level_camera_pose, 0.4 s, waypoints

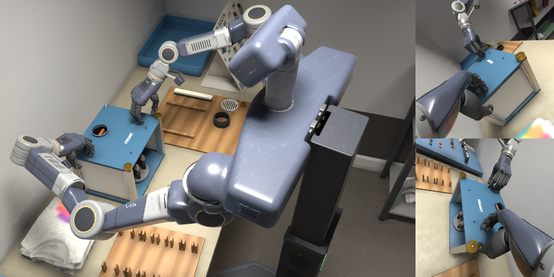R -209 1040 1114, 0 100 0, -81 0 -58, 32, tips 12 26 123, 24 73 125, 7 72 125, -10 40 66, -21 39 60. L -392 1049 921, 11 97 19, -53 22 -82, 35, tips 15 -22 124, 21 -72 125, 4 -72 125, -12 -72 121, -27 -73 109. Base. Camera 2055, 0 72 69, 100 0 0
R448760529500600500419500442032t500500500i500500500m500500500r500500500l500500500 L402762480511597519447522418035t500500500i500500500m500500500r500500500l500500500 B500500500

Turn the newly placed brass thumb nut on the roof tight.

R453760529500600500419500442036t501494501i500499500 L402764480511598517447521418035i500501499m500499501
